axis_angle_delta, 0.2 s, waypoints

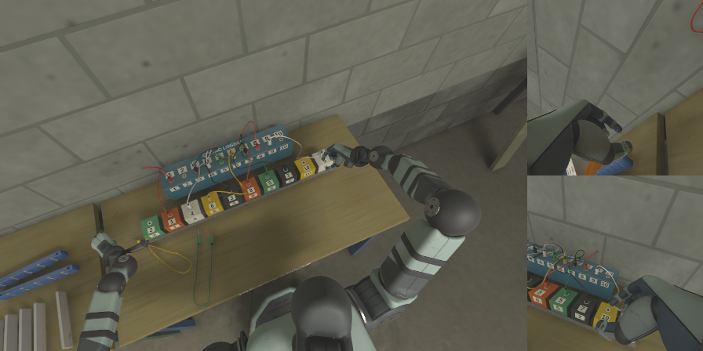R 506 -304 1069, 7 57 -82, 99 -13 -1, 16, tips 12 19 104, 13 59 105, 5 36 62, -8 34 56. L 577 502 985, 44 34 -83, -72 -42 -55, 8, tips 12 -24 105, 13 -54 105, 5 -37 62, -8 -34 56. Base. Camera 120 28 1915, 45 -12 -89, -37 -93 -6

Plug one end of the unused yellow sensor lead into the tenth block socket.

right position: 0.0 0.0 0.0; rotation: 0.96 0.23 0.17 0.1; thumb: 0.0 0.0 0.0; index: 0.0 0.0 0.0; middle: 0.0 0.0 -0.1; ring: 0.0 0.0 0.0
left position: 0.8 0.0 -1.5; rotation: -0.60 -0.39 0.70 10.0; gripper: 0.8; thumb: 0.0 0.0 0.0; index: -0.1 0.0 0.0; middle: -0.1 0.0 0.0; ring: 0.0 -0.1 0.0
base: 0.0 0.0 0.0
